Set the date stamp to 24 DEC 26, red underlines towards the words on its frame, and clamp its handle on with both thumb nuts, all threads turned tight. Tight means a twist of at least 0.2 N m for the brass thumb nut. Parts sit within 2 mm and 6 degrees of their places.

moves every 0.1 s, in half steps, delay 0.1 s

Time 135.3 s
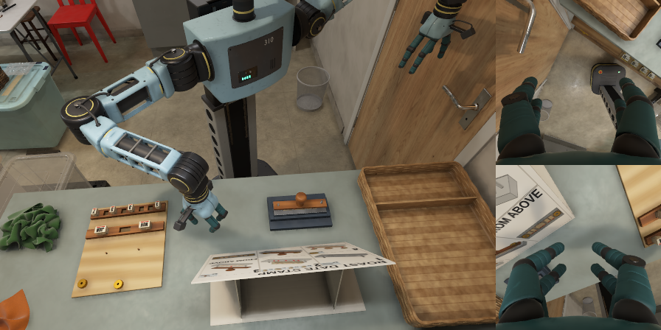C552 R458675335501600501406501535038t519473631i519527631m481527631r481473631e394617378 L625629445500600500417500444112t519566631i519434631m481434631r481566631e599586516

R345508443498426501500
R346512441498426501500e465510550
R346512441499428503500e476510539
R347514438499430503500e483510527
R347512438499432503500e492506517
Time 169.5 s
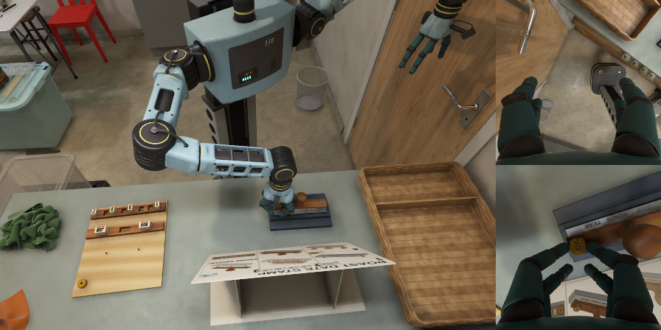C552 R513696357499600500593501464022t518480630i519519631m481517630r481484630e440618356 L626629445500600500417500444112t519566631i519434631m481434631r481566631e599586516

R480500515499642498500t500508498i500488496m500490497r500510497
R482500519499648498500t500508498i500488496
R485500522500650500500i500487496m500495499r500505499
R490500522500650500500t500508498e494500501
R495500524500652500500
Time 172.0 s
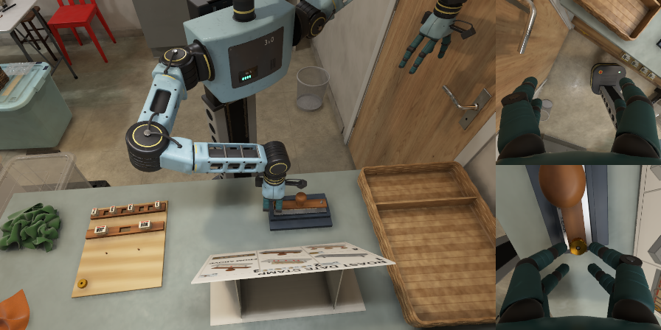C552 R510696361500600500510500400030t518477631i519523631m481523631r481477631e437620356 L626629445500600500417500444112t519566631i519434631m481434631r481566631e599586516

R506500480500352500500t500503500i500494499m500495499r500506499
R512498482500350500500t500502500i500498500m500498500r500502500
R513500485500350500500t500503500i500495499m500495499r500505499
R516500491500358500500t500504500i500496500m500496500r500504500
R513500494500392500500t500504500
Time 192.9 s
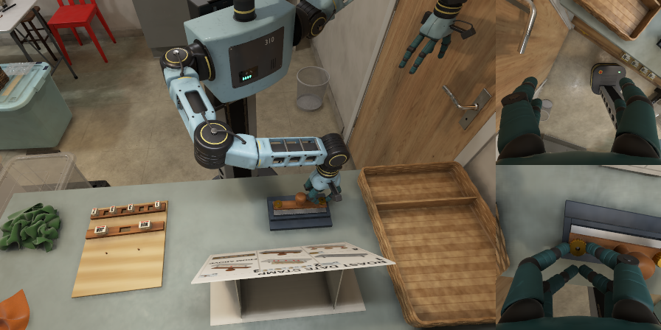C552 R548696367500600500403500477020t518481630i519517630m481508627r481492627e472626362 L626629445500600500417500444112t519566631i519434631m481434631r481566631e599586516

R512502502500592500500
R517500499500630500500
R518500496500646500500
R518500492500652500500
R517500488500654500500
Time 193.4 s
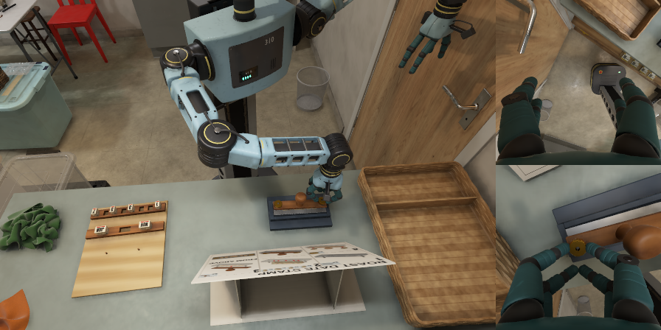C552 R551696367500600500409500541020t518481630i519517630m481508627r481492627e475628364 L626629445500600500417500444112t519566631i519434631m481434631r481566631e599586516

R513500484499654498500
R509500481499654498500
R505500481499654498500
R499500478500654500500e506502504
R495500478500654500500e503498501
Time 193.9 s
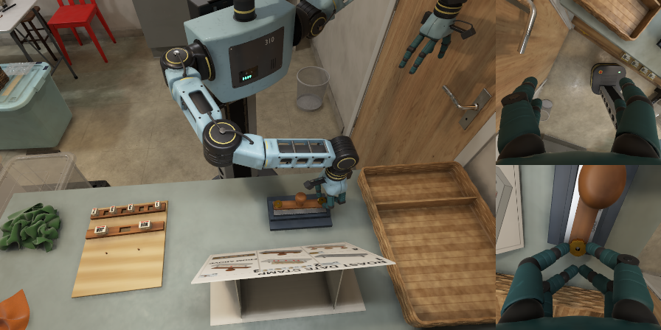C552 R553696364500600500489500599020t518481630i519517630m481508627r481492627e477629365 L626629445500600500417500444112t519566631i519434631m481434631r481566631e599586516

R491498480500654500500
R488498481499654498500
R484498483500648500500t500505499i500492498
R486500489500608500500t500502500i500497499
Rt500499500i500501500m500501500r500499500
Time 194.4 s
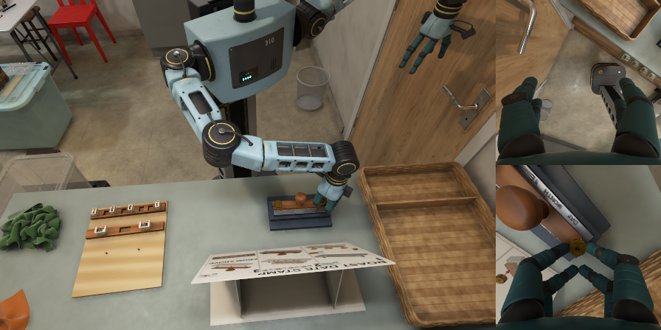C552 R552696360500600500579500562021t518481630i519518630m481508627r481492627e476629365 L626629445500600500417500444112t519566631i519434631m481434631r481566631e599586516

R496500500500522500500t500497500i500503500m500503501r500497501
R498498501499496498500
R502498506499454498500m500503500r500497500
R507498510500410500500i500500499
R509498516500374500500t500501500i500501500m500507501r500493501
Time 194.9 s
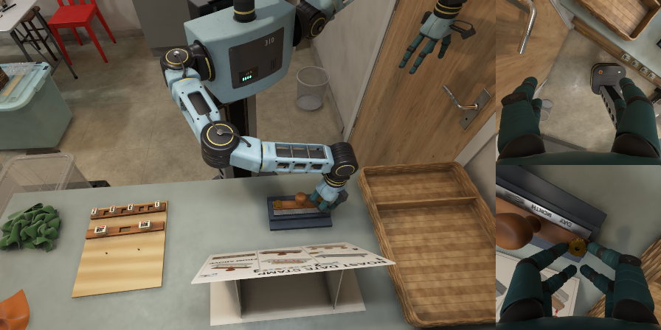C552 R552696360500600500582500557027t518478631i519521630m481511627r481489627e476629365 L626629445500600500417500444112t519566631i519434631m481434631r481566631e599586516

R511498519500358500500t500500501i500502501m500509503r500491503
R507498521500352500500m500509503r500491503
R501498523500350500500t500499500m500507502r500493502
R497498523500348500500r500495502
R492498523500348500500i500501500m500503501r500497501
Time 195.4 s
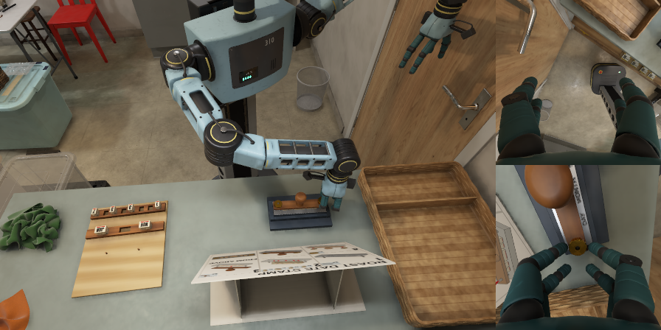C552 R553696363500600500502500600029t518477631i519522631m481521630r481479630e477628365 L626629445500600500417500444112t519566631i519434631m481434631r481566631e599586516

R487498521500348500500
R484498518500350500500i500499500r500501500
R480498515500350500500t500504500i500494499m500495499r500506499
R477498512500350500500t500502500i500498500m500498500r500501500
R475498509500350500500t500503499i500496499m500495499r500504499
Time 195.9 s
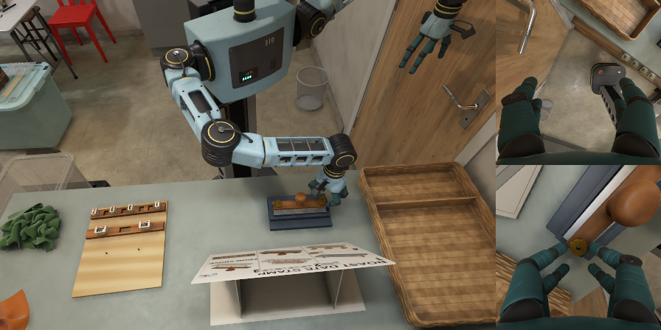C552 R551696367500600500416500554026t518479631i519521631m481521631r481480631e475627364 L626629445500600500417500444112t519566631i519434631m481434631r481566631e599586516

R476498504500356500500t500504499i500492498m500492498r500507498
R480498500500392500500t500507498i500488497m500488497r500512497
R489498500502440499500t500507498i500488496m500489496r500511496
R500500500502514499500t500508498i500488496m500492497r500508497
R509500500500578500500i500487496
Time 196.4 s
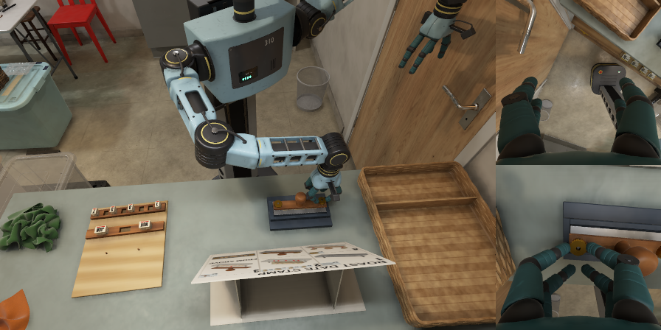C552 R548696368501600500402501482021t518482630i519518630m481509627r481491627e472626362 L626629445500600500417500444112t519566631i519434631m481434631r481566631e599586516

R517500499500624500500m500498500r500502500
R520498496500644500500
R518498492500652500500
R516500487500652500500
R513500484500654500500
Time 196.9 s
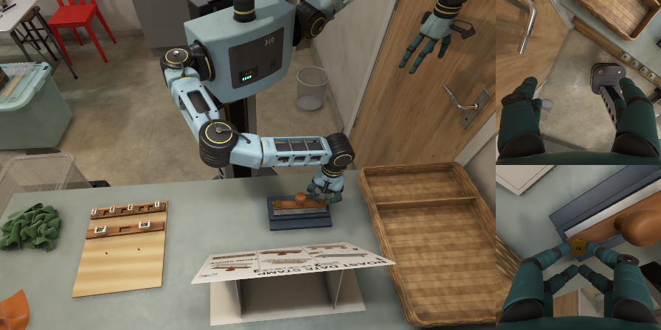C552 R552696367500600500420500560020t518482630i519519631m481507627r481493627e476628364 L626629445500600500417500444112t519566631i519434631m481434631r481566631e599586516

R509500481500654500500
R504498479499654498500
R499498478499654498500
R495500478500654500500
R490500478500654500500
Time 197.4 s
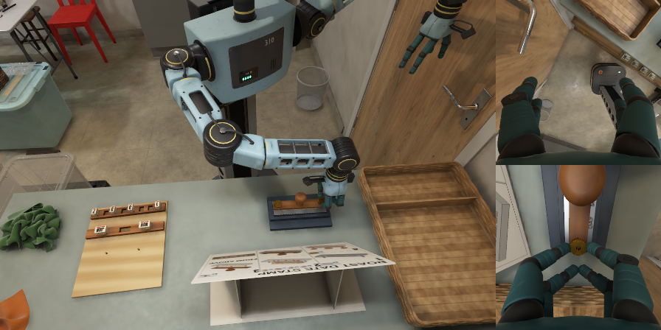C552 R553696363500600500510500599020t518482630i519518631m481507627r481493627e477629365 L626629445500600500417500444112t519566631i519434631m481434631r481566631e599586516

R487498480500654500500e497498497
R482498484498646501500t500506498i500490497
R484498489500606500500t500502499i500497499m500499500r500501500
Rt500499500i500501500m500501500r500499500
R495500498500522500500t500497500i500503500m500503500r500497500
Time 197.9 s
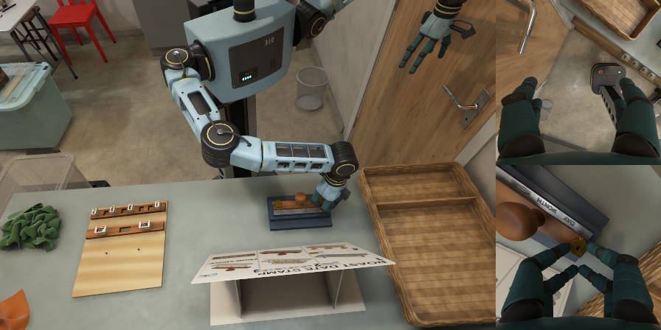C552 R551696359500600500586500552022t518481630i519519631m481507628r481493627e475629364 L626629445500600500417500444112t519566631i519434631m481434631r481566631e599586516

R498500501500496500500t500496500i500504500m500505500r500495500
R504500505500454500500m500504500r500496500
R509498511500410500500t500499500i500501500m500507501r500493501
R511498515500374500500m500509502r500492502
R509498520500358500500m500509503r500491503
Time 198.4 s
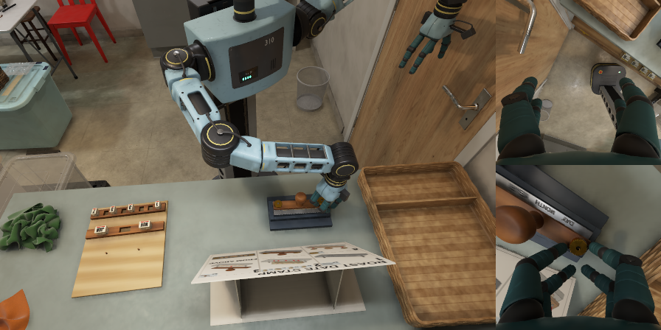C552 R552696360500600500572500569029t518477631i519523631m481514628r481486628e477629365 L626629445500600500417500444112t519566631i519434631m481434631r481566631e599586516

R505498522500352500500m500507502
R501500523500350500500t500500501i500501500m500504502r500495502
R497500523500348500500m500503501
R492500523500348500500
R488498523502348499500
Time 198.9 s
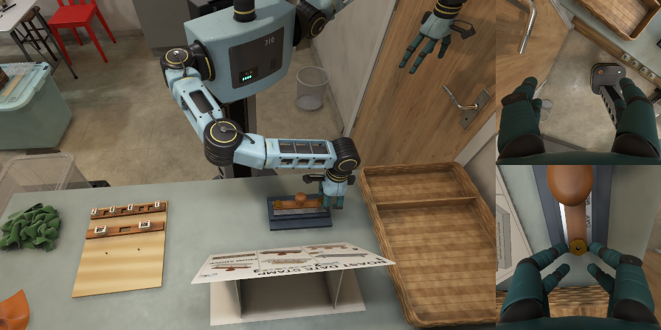C552 R553696364500600500481500598030t518477631i519523631m481522631r481478631e477628365 L626629445500600500417500444112t519566631i519434631m481434631r481566631e599586516

R485498520502350499500t500502500i500499500m500499500r500501500
R480498515502350499500t500505499i500494499m500494499r500506499
R477498512500350500500t500501500i500498500m500498500r500501500
R475498509500350500500
R476498504500356500500
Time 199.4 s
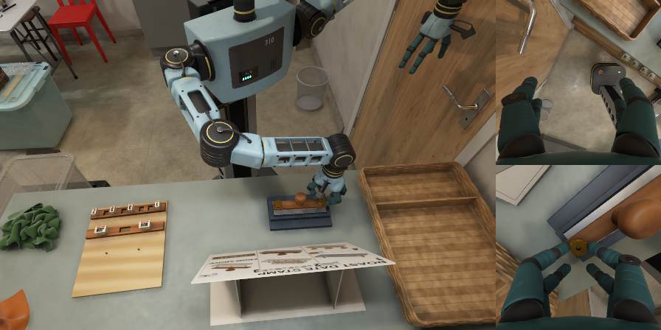C552 R550696367500600500407500536025t518480631i519521631m481520631r481480631e474627363 L626629445500600500417500444112t519566631i519434631m481434631r481566631e599586516

R481500502500394500500
R489500500500438500500m500501500
R494500501
hold
hold
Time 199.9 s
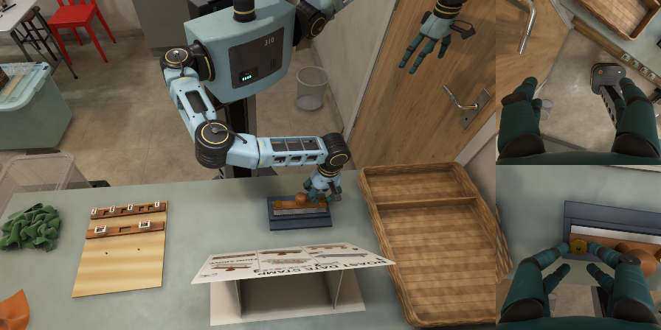C552 R548696368500600500402500481026t518479631i519521631m481521631r481479631e473626363 L626629445500600500417500444112t519566631i519434631m481434631r481566631e599586516

hold
R496498502500498500500t500505500i500496500m500495500r500505500
R498498501500502500500
R503498501500540500500t500502500i500498500m500498500r500502500
R511500500500586500500t500503498i500495498m500497498r500504498
R517500499499626498500t500507497i500490496m500493497r500508497
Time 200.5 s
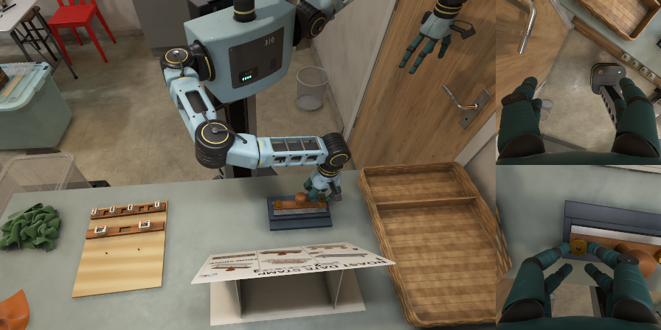C552 R548696368500600500401500488022t518481632i519520631m481517631r481483631e473627363 L626629445500600500417500444112t519566631i519434631m481434631r481566631e599586516

R518498496499644498500t501509496i500487495m500490496r500511496
R518498490499652498500i500488496r500508497
R516498487500654500500t500509497i500487496m500494498r500505498
R513498484500654500500
R507498482500654500500
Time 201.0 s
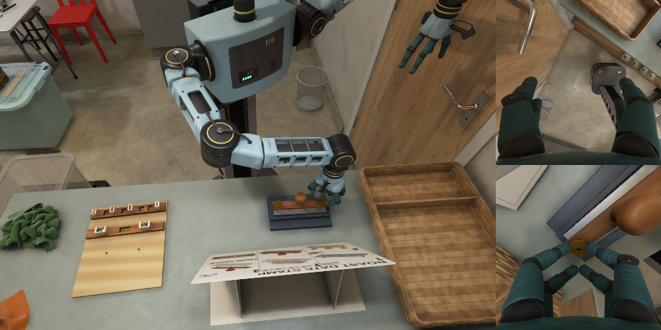C552 R552696366500600500434500575020t518483630i519519631m481508627r481493627e477628365 L626629445500600500417500444112t519566631i519434631m481434631r481566631e599586516

R504498479499654498500
R499498478497654499500
R495498478498654501500e501498502
R491498480500654500500
R486498482500654500500
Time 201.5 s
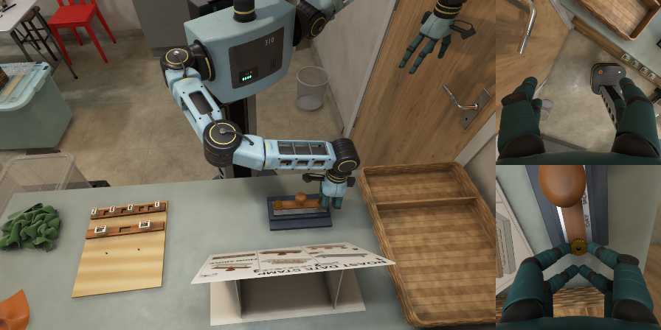C552 R553696362500600500531500595020t518483631i519519631m481507627r481493627e477629365 L626629445500600500417500444112t519566631i519434631m481434631r481566631e599586516

R482498484500646500500t500506498i500490497m500499500
R484498489500606500500t500502499i500497499m500499500r500501500
Rt500499500i500501500m500501500r500499500
R495498498500522500500t500497500i500503500m500503500r500497500
R498498501500496500500t500496500i500504500m500505500r500495500
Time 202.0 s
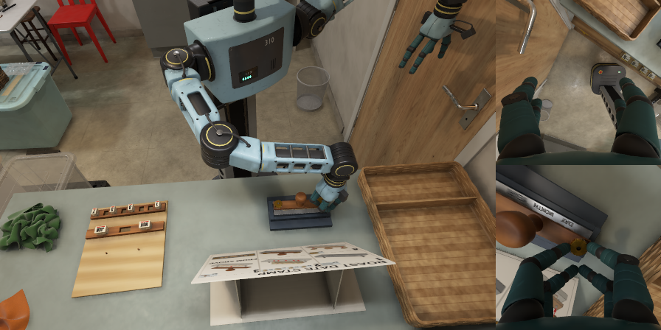C552 R551696359500600500588500548023t518481631i519520631m481508627r481492627e475629364 L626629445500600500417500444112t519566631i519434631m481434631r481566631e599586516

R504498505500454500500
R508498509500410500500t500499500i500501500m500507502r500493502
R511498515500374500500t500499500m500508503r500492503
R509498520500358500500m500509503r500491503
R505498522499352498500m500507502r500493502
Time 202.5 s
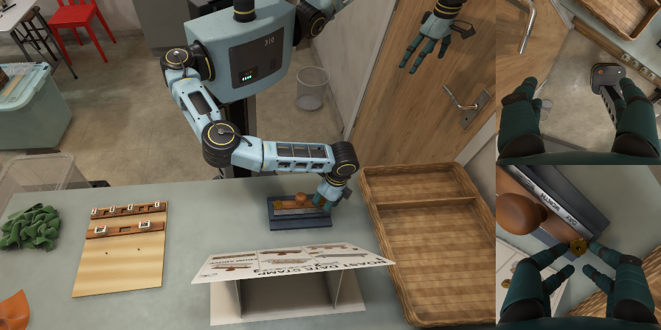C552 R552696360500600500566500575029t518478631i519523631m481515629r481485629e477629365 L626629445500600500417500444112t519566631i519434631m481434631r481566631e599586516

R501498523499350498500r500495501
R497500523500348500500m500503501
R492500523500348500500t501500500
R488500523500348500500
R485498520500350500500m500499500
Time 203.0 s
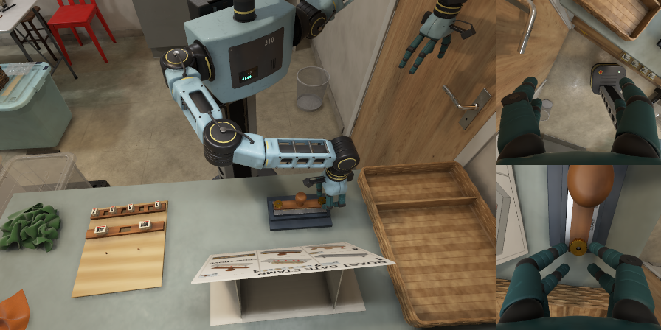C552 R553696365500600500462500592030t518477631i519523631m481522631r481478631e477628365 L626629445500600500417500444112t519566631i519434631m481434631r481566631e599586516

R481498517500350500500t500503500i500495499m500494499r500505499
R477498512500350500500t500502500i500498500m500499500r500501500
R475500509500350500500t500503499i500495499m500496499r500504499
R476498504500356500500t500504501i500497501m500496501r500503501
R481498502500390500500t500504501i500496501
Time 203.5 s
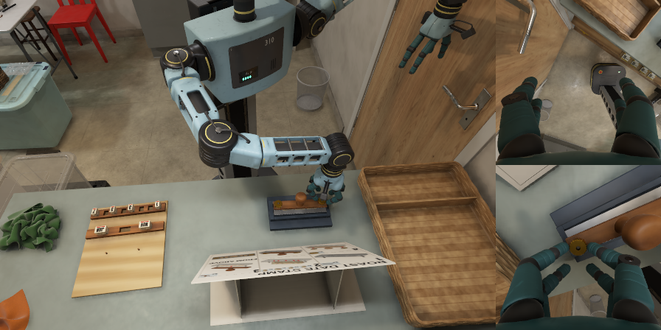C552 R550696368500600500401500517024t519480630i519520631m481519631r481480630e473627363 L626629445500600500417500444112t519566631i519434631m481434631r481566631e599586516

R489498500500440500500t500498501i500501501r500503501
R500500500500514500500t500502498i500495498m500497498r500503499
R509500500500580500500t500505497i500490496m500493496r500507497
R517500499500624500500t500508497i500487495m500490495r500509496
R520498496500644500500r500508497
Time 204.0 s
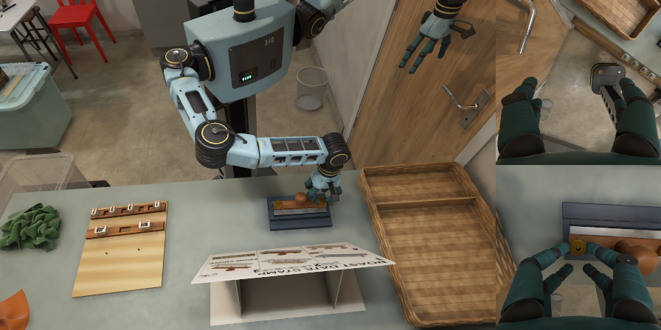C552 R549696368500600500400500504021t519481630i519518631m481512629r481486629e474627363 L626629445500600500417500444112t519566631i519434631m481434631r481566631e599586516

R518498490500650500500t500508498i500487496m500494498r500506498
R516498487499652498500
R513498484499654498500
R507498482499654498500e511500506
R504498479500654500500
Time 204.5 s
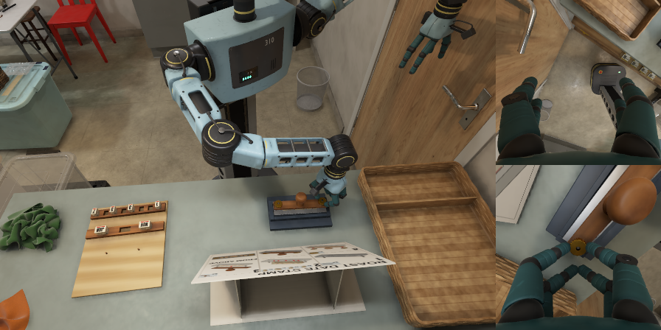C552 R553696365500600500450500587020t519482630i519518631m481506627r481492627e477628365 L626629445500600500417500444112t519566631i519434631m481434631r481566631e599586516

R499498478500654500500
R495498478500654500500
R489498479500654500500
R485498480500654500500
R482498484500646500500t500506499i500490497m500499500
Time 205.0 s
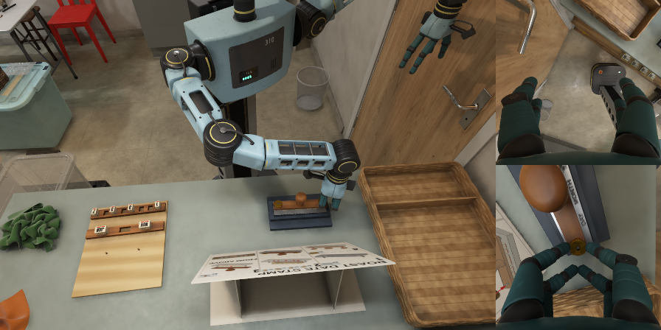C552 R553696361500600500549500587020t519482631i519518631m481506627r481492627e477629365 L626629445500600500417500444112t519566631i519434631m481434631r481566631e599586516

R484498489498606501500t500502500i500497499r500501500
Rt500499500i500501500m500501500r500499500
Rt500497500i500503500m500503500r500497500
R498498501500498500500t500495499i500504499m500505500r500495500
R504498505500454500500
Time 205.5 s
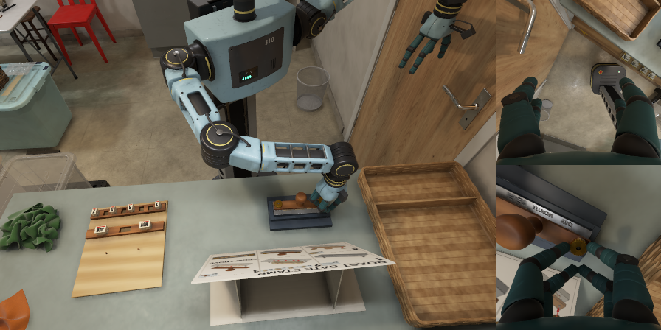C552 R551696359499600499588501547025t519479631i519521631m481508627r481490628e475629364 L626629445500600500417500444112t519566631i519434631m481434631r481566631e599586516

R508498509500408500500t500499500i500502500m500507501r500494501
R511500515500374500500m500509502r500492502
R508500518500358500500m500509503r500492503
R505498522502352499500m500507502r500493502
R501498523502350499500m500505502
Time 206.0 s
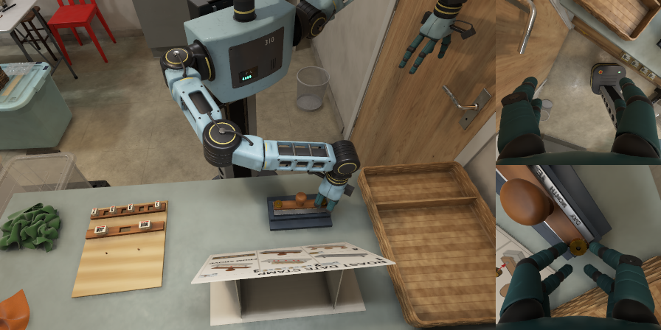C552 R553696361500600499541501591030t519477631i519523631m481518629r481481630e477628365 L626629445500600500417500444112t519566631i519434631m481434631r481566631e599586516

R498498525502348499500r500497501
R493500525500348500500t500499500m500502501
R488500523500348500500
R485498520500350500500t500500501i500499500m500499500r500501500
R480498515500350500500t500504499i500493498m500494498r500506498
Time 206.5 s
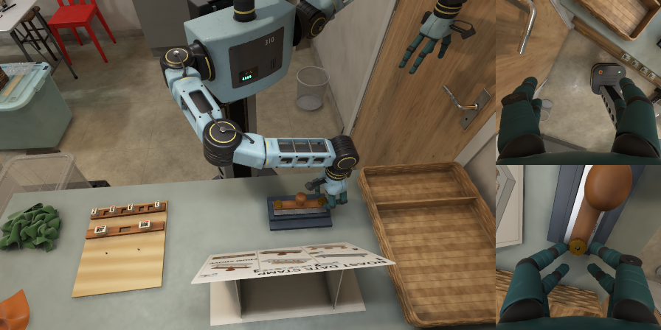C552 R553696366500600500444500583030t519477631i519523631m481522631r481477631e476628365 L626629445500600500417500444112t519566631i519434631m481434631r481566631e599586516

R477498512500350500500t500502500i500498500m500499500r500502500
R475500509500350500500t500503499i500495499m500495499r500505499
R476498504502356499500t500500501i500501501m500502501r500499501
R481498502502394499500
R487498501502438499500i500502501
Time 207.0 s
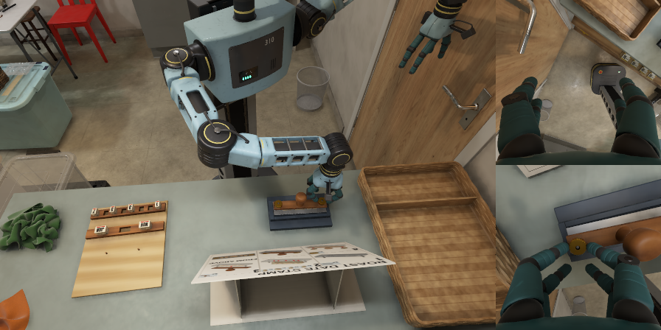C552 R549696368500600500400500498024t519479631i519520631m481519630r481481631e473627363 L626629445500600500417500444112t519566631i519434631m481434631r481566631e599586516

R494500501500474500500i500501500
Rr500499500
hold
hold
R496498500500498500500t500505500i500495500m500495500r500505500
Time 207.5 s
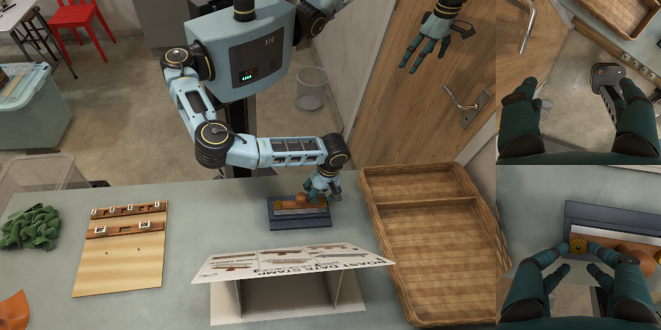C552 R548696368500600500402500480026t519479632i519521631m481521631r481479631e472627363 L626629445500600500417500444112t519566631i519434631m481434631r481566631e599586516

R498498501500502500500t500505499i500495499m500495499r500505499
R503498501500540500500t500502499i500496500m500496500r500504500
R511498500500588500500t500504498i500496498m500497499r500503499
R517498499500626500500t500507498i500491497m500493498r500507498
R518498496499644498500t500510497i500487495m500489496r500511496
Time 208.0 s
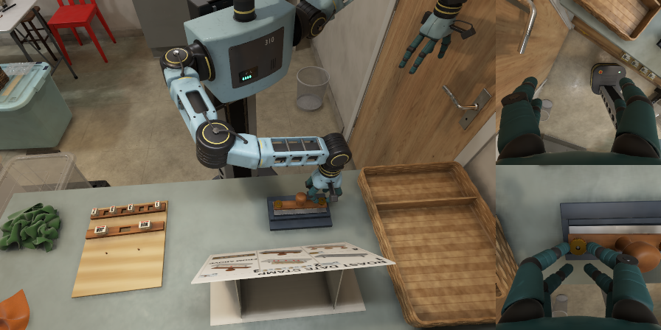C552 R550696368500600501401500513021t519481631i519518631m481515630r481485630e474627363 L626629445500600500417500444112t519566631i519434631m481434631r481566631e599586516

R518498492499650498500m500491496r500509496
R514498487499654498500t500510497i500486495m500494497r500506497
R511498484500654500500m500498499r500502499
R507498482500654500500e517502508
R504498479500654500500e511498506
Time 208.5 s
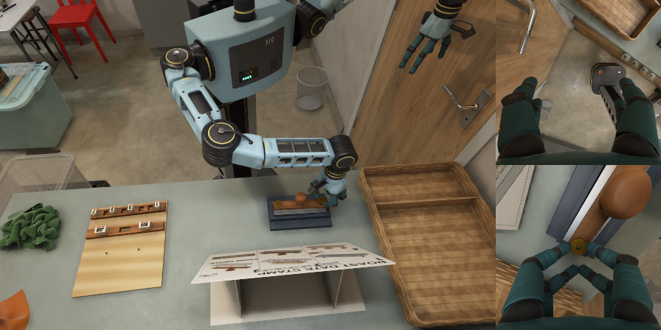C552 R553696365501600500460500591020t518483631i519518631m481507627r481493627e477628365 L626629445500600500417500444112t519566631i519434631m481434631r481566631e599586516

R499498477500654500500t500509497i500487496m500499500r500501500
R494498476500654500500t500508497i500488496
R489498479500654500500m500500501r500500501
R485498480498654501500t500507498i500488496
R483498486498646501500t500505498i500491497
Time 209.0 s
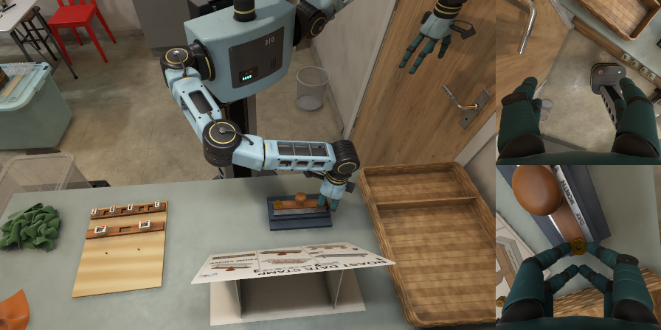C552 R552696361500600500558500582020t518483631i519519631m481508628r481492628e476628365 L626629445500600500417500444112t519566631i519434631m481434631r481566631e599586516

R485498491500606500500t500502499i500497499r500500499
Rt500499500i500501500m500501499r500499499
R495498498t500497500i500503500m500503500r500497500
R498498501500498500500t500495500i500505500m500505500r500495500
R504498505500454500500t500495500i500505500m500510502r500490502
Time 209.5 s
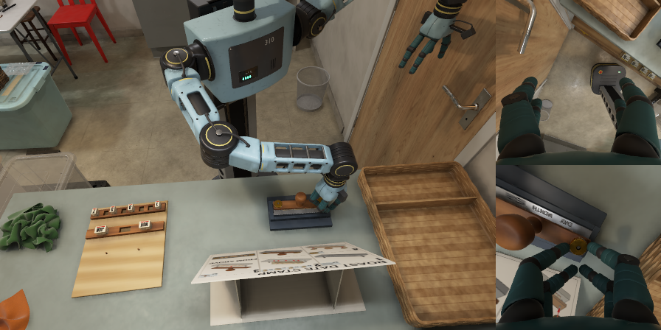C552 R551696359500600500588500547025t518480631i519521631m481509628r481491628e475629364 L626629445500600500417500444112t519566631i519434631m481434631r481566631e599586516

R508498509500408500500t500498500i500502500m500511502r500489502
R511498515500374500500m500509502r500491503
R508498518500358500500i500499500m500506502r500494502
R505500522500352500500m500504501r500496501
R501500523500350500500
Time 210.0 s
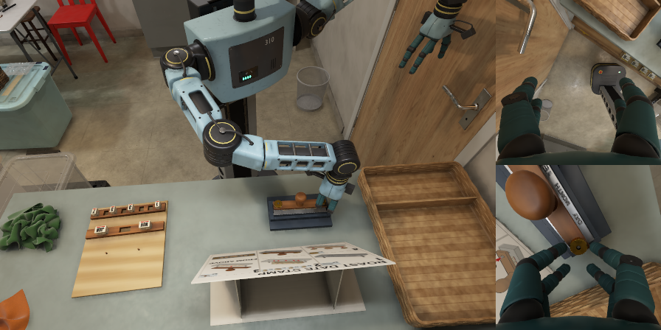C552 R553696362500600500532500595031t518477631i519524631m481521631r481479631e477628365 L626629445500600500417500444112t519566631i519434631m481434631r481566631e599586516

R498500525500348500500
R492498523500348500500
R488498523500348500500
R484498518502350499500i500499500
R481498517502350499500t500504499i500494498m500494499r500506499
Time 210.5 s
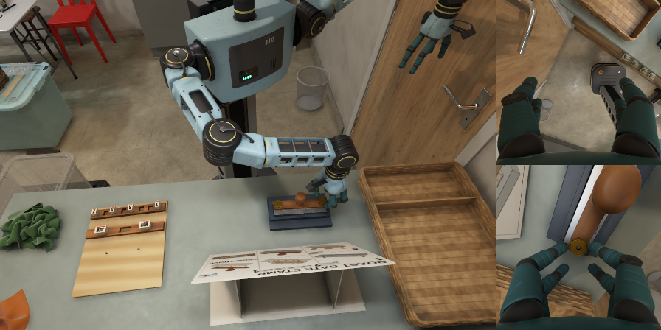C552 R552696366500600500436500577030t518477631i519523631m481523631r481477631e476627365 L626629445500600500417500444112t519566631i519434631m481434631r481566631e599586516

R477500512500350500500t500502500i500498500m500498500r500502500
R475500509500350500500t500503499i500495499m500496499r500504499
R476500504500356500500t500505499i500491498m500492498r500508498
R481498502500392500500t500508498i500488497m500489497r500511497
R489498500500440500500i500489496m500490497r500510497
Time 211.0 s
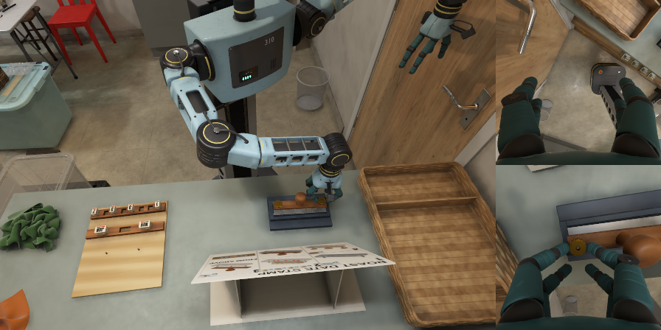C552 R549696368500600500400500498021t518481630i519518630m481516629r481484629e473627363 L626629445500600500417500444112t519566631i519434631m481434631r481566631e599586516

R501498502500514500500t500508498i500488496m500492498r500507498
R511498500500578500500i500487496r500505499
R517498499500624500500
R520498496499644498500
R518498490499652498500
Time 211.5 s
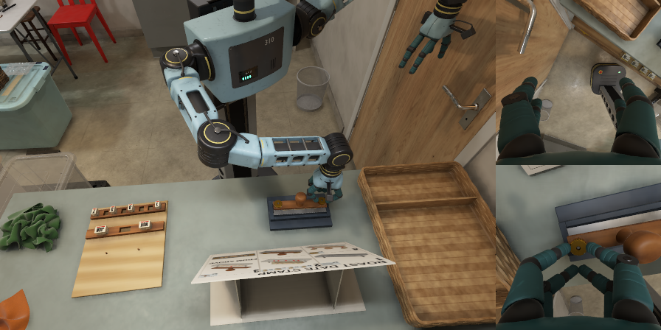C552 R550696367500600500405500533020t518482630i519518631m481507627r481493627e475627364 L626629445500600500417500444112t519566631i519434631m481434631r481566631e599586516

R516500487499652498500
R513500484500654500500
R509500481500654500500
R504498479500654500500
R499498478499654498500e507496501
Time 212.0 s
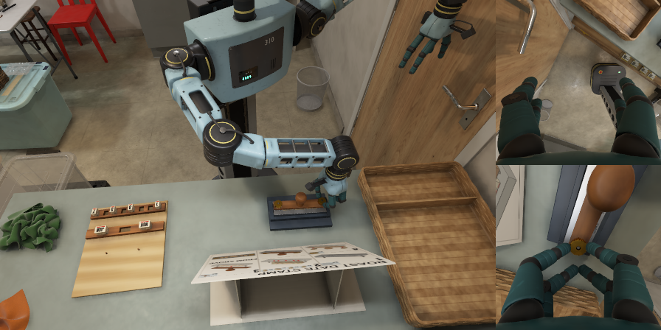C552 R553696364500600500469500595020t518482630i519518631m481507627r481493627e477628365 L626629445500600500417500444112t519566631i519434631m481434631r481566631e599586516

R495498478499654498500e502498499
R489498479499654498500
R485498480500654500500
R482498484500646500500t500506499i500490497
R484498489500606500500t500502500i500497499m500499500r500501500
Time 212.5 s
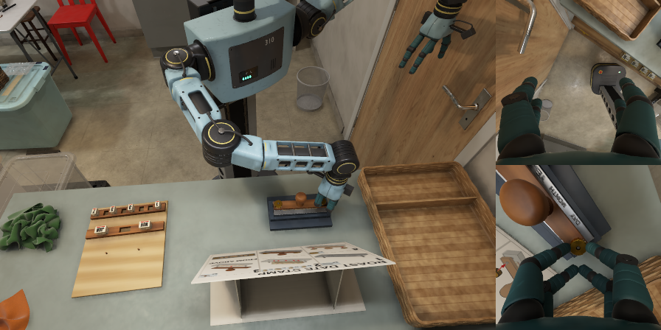C552 R552696360500600500573500568020t518482631i519518631m481507627r481493627e476629365 L626629445500600500417500444112t519566631i519434631m481434631r481566631e599586516

Rt500499500i500501500m500501500r500499500
R495500498500522500500t500497500i500503500m500503500r500497500
R498500501500496500500t500496499i500504499m500505500r500495500
R504500505500454500500
R508498509500410500500t500499500i500501500m500507501r500493501
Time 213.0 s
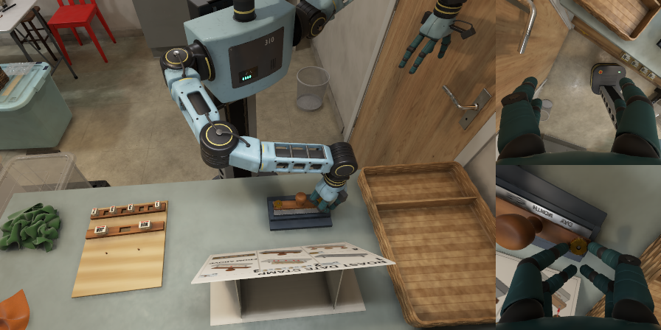C552 R551696359500600500585500552028t518478630i519522630m481511628r481489628e475629364 L626629445500600500417500444112t519566631i519434631m481434631r481566631e599586516

R511498515500374500500m500508502r500492502
R509498520500358500500t500500501i500500501m500508503r500491503
R505498522500352500500m500507502
R501498523500350500500r500495501
R497500523500348500500m500503501r500497501
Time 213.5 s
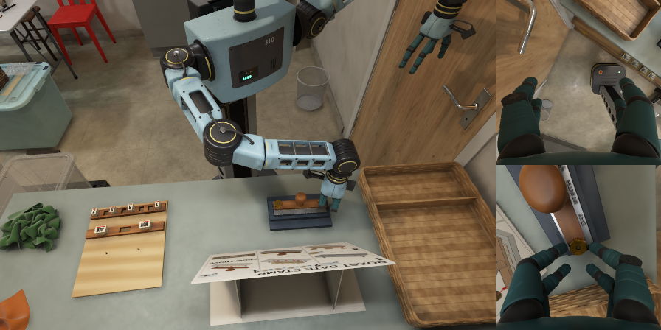C552 R553696363500600500512500599029t518477631i519523631m481521630r481479630e477628365 L626629445500600500417500444112t519566631i519434631m481434631r481566631e599586516

R492500523500348500500
R488500523500348500500
R485498520500350500500t501501500i500499500r500501500
R481498517500350500500t501504499i500493499m500494499r500506499
R477498512500350500500t500501500i500499500m500499500r500501500
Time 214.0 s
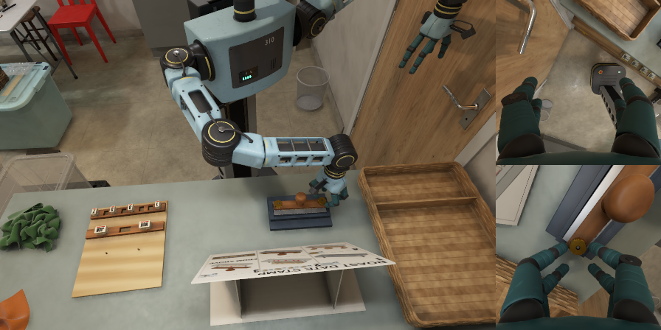C552 R552696366500600500428500570028t518478631i519522631m481522631r481478631e476627365 L626629445500600500417500444112t519566631i519434631m481434631r481566631e599586516

R475500509500350500500m500499500
R476498504502356499500r500499500
R481498502502394499500i500501500
R489498500500438500500
R494500501500474500500
